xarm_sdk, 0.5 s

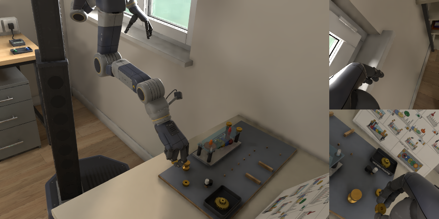R 182 -569 76, 0 0 -100, 35 -94 0, 14, tips 15 32 125, 24 61 126, 6 61 125, -10 40 60, -21 40 55. L 315 178 253, -16 6 -98, -93 34 17, 96, tips 15 12 123, 21 -106 124, 4 -106 125, -13 -107 122, -28 -104 102. Base. Camera -163 -1142 671, 39 76 -53, 91 -41 8
right.set_servo_cartesian([182.4, -569.3, 75.8, 179.7, -0.1, 20.6])
right.set_gripper_position(125)
right.move_thumb(15.1, 32.3, 124.5)
right.move_index(23.9, 61.2, 125.6)
right.move_middle(6.1, 61.5, 125.2)
right.move_ring(-9.6, 40.2, 60.3)
right.move_little(-21.1, 39.8, 54.6)
left.set_servo_cartesian([314.5, 177.7, 252.6, 170.0, -0.1, -110.0])
left.set_gripper_position(850)
left.move_thumb(15.0, 12.1, 123.1)
left.move_index(21.1, -105.7, 124.2)
left.move_middle(4.0, -106.2, 125.3)
left.move_ring(-12.5, -106.9, 121.6)
left.move_little(-28.1, -104.4, 102.2)
base.move(0.0, 0.0, 0.0)

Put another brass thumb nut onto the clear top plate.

right.set_servo_cartesian([271.2, -536.7, 118.3, 180.0, 0.3, 19.3])
right.set_gripper_position(3)
right.move_thumb(16.1, 47.4, 119.4)
right.move_index(22.9, 53.2, 123.6)
right.move_middle(6.1, 54.6, 122.2)
right.move_ring(-10.5, 41.5, 56.2)
right.move_little(-21.2, 40.9, 51.9)
left.set_servo_cartesian([314.6, 177.9, 252.6, 170.0, -0.1, -110.0])
